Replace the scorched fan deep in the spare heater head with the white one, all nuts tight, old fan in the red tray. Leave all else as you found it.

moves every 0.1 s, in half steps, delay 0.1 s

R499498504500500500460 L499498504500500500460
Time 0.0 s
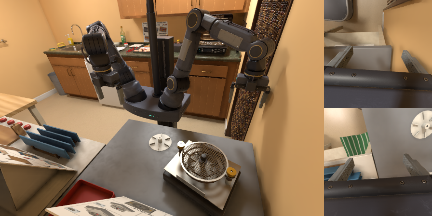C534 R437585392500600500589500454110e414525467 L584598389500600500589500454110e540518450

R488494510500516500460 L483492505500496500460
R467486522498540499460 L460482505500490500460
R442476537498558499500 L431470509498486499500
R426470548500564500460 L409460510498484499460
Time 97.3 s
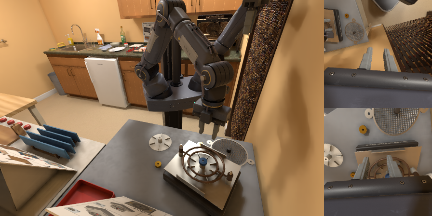C534 R530603349500600500576500435039e505508414 L576528404500600500565500576024e610499467

R402492473
R413494476
R434498484
R457498491
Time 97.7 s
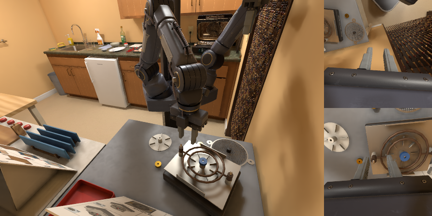C534 R511602344500600500576500435039e495506411 L576528404500600500565500576024e610499467

R481498496
R494498501
hold
hold
R500514502
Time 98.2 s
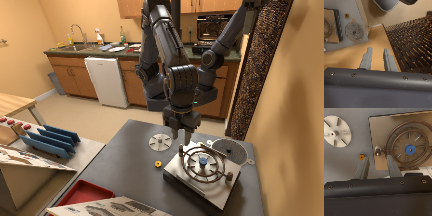C534 R508602343500600500576500435039e493506410 L576528404500600500565500576024e610499467

R498532502
R498544502
R498542502
R500534502
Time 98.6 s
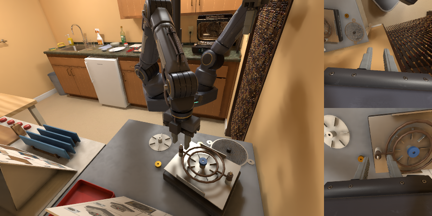C534 R507608343500600500576500435039e494507408 L576528404500600500565500576024e610499467

R500522502
R498510502
R498502502
hold
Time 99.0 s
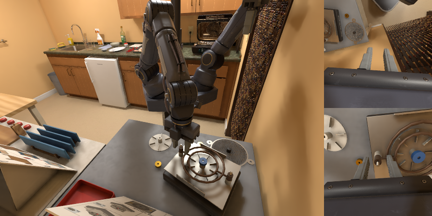C534 R508613343500600500576500435039e495509406 L576528404500600500565500576024e610499467

R500498502500500500462
hold
hold
hold
hold
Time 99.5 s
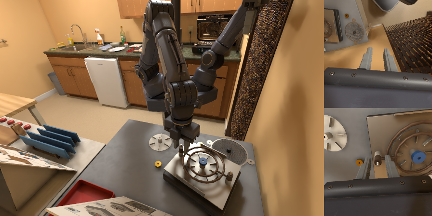C534 R508613343500600500576500435024e495509406 L576528404500600500565500576024e610499467

hold
hold
hold
R498480500e503494508
R498460502e498486516
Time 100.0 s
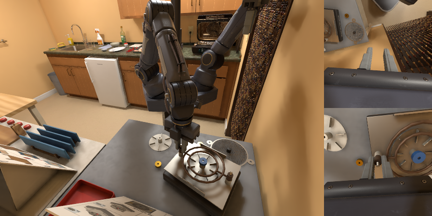C534 R508613343500600500576500435016e495509406 L576528404500600500565500576024e610499467

R498442502498500498500e492480521
R502440504
R520444518
R542456535
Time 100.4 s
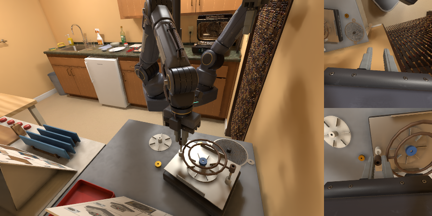C534 R508602343500600500576500435016e494506410 L576528404500600500565500576024e610499468

R565476553
R578498563
R582512567
R583518569
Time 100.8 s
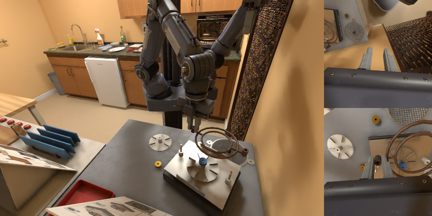C534 R522599354500600500576500435016e497502418 L576528404500600500565500576024e610499467

R578530565
R576542564
R567558555
R556572548
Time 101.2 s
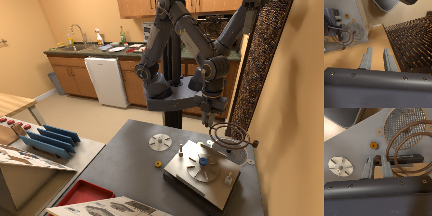C534 R539606367500600500576500435016e506503424 L576528404500600500565500576024e610499467

R534588528
R511596511
R498592502
R498578500
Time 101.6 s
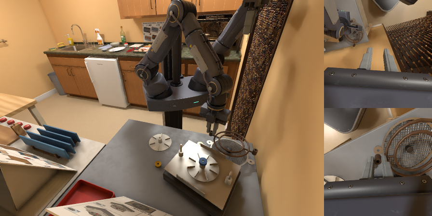C534 R545625372500600500576500435016e516510421 L576528404500600500565500576024e610499467

R498550500
R498530500
hold
R496508502
